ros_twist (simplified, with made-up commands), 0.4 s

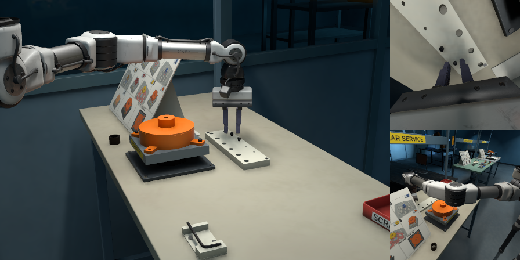R 853 207 40, -1 0 -100, -89 45 1, 24. Base. Camera 263 -946 490, 36 87 -33, 92 -39 -3

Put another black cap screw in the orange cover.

twist: {linear: {x: 0.000, y: 0.001, z: -0.010}, angular: {x: 0.01, y: 0.00, z: 0.00}}
gripper: {position: 0.024}
cmd_vel: {linear: {x: 0.000, y: 0.000}, angular: {z: 0.000}}
